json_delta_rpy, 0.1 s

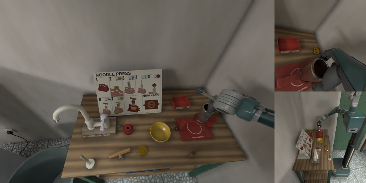R 449 -399 1002, -1 1 -100, 73 -68 -2, 66, tips 15 6 124, 24 87 125, 6 86 125, -10 40 66, -22 39 59. Base. Camera 131 -11 1543, 66 -5 -75, -7 -100 0

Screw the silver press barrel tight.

{"arm": {"position": {"x": 0.6, "y": 0.8, "z": -0.2}, "rotation": {"roll": -0.2, "pitch": -0.1, "yaw": 8.5}}}
